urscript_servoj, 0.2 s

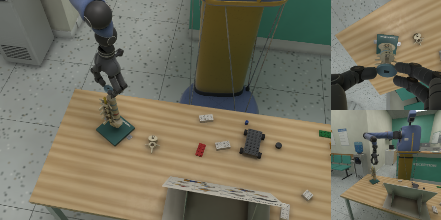R joints 97 82 -110 127 -78 -16 80, 531 -544 302, 12 -10 -99, 60 80 -1, 33, tips 0 -29 159, 15 27 160, -15 26 160. Torso joints 859. Base. Camera 1377 -249 1415, -56 -5 -83, -6 100 -1
servoj([1.6960, 1.4349, -1.9198, 2.2091, -1.3656, -0.2829, 1.4038])
rq_move(200)
set_thumb([0.000, -0.029, 0.159])
set_index([0.015, 0.027, 0.160])
set_middle([-0.015, 0.026, 0.160])
set_torso([0.859])
set_base([0.000, 0.000, 0.0000])

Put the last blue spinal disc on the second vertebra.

servoj([1.6882, 1.4307, -1.9217, 2.2015, -1.3608, -0.2760, 1.3933])
rq_move(225)
set_thumb([0.000, -0.027, 0.158])
set_index([0.015, 0.025, 0.159])
set_middle([-0.015, 0.024, 0.160])
set_base([0.000, 0.000, -0.0003])
